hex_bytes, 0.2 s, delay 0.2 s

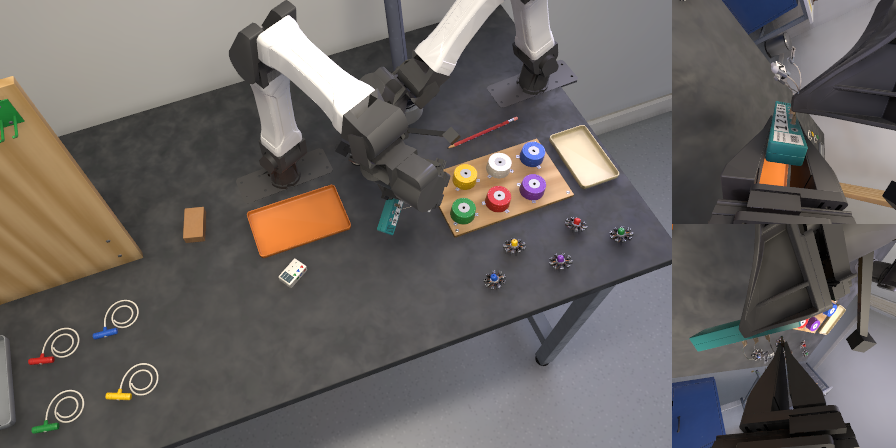R 83 896 588, 52 82 25, 36 -47 80, 4. L 53 931 589, -20 37 -91, -58 -79 -20, 29. Camera 1863, -5 87 50, 100 6 0

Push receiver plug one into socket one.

84580C7CF82B7AB7B7FFF800800800800800800BEC
